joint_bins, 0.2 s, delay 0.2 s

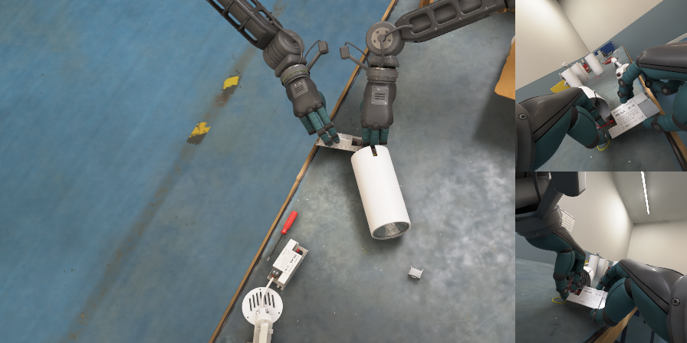R joints 38 7 -95 68 -74 -33 146, 470 203 34, 35 65 -67, 70 29 65, 34, tips 15 22 124, 23 72 125, 6 71 125, -10 43 56. L joints 22 58 -72 112 -19 -65 105, 457 279 28, 30 6 -95, -90 -30 -30, 4, tips 15 -33 124, 16 -60 125, 6 -44 74, -10 -40 66. Torso joints 409. Base. Camera 1242 498 1352, -42 -27 -87, -42 90 -8

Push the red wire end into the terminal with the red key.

128 128 128 128 128 128 128 51 128 128 128 128 128 128 128 128 128 128 128 128 128 128 128 128 128 128 128 0 128 124 128 128 131 128 128 128 128 128 128 128 128 128 128 128
